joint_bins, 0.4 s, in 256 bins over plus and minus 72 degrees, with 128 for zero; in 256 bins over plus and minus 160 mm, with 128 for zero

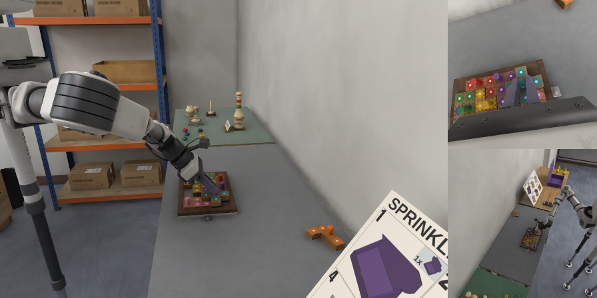R joints 58 101 -117 137 -148 66 103, 693 10 61, 65 -4 -76, -6 -100 0, 15. Torso joints 644. Base. Camera 593 -802 507, 15 92 -36, 99 -16 -1

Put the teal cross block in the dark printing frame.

127 125 126 127 125 128 128 0 128 128 128 128
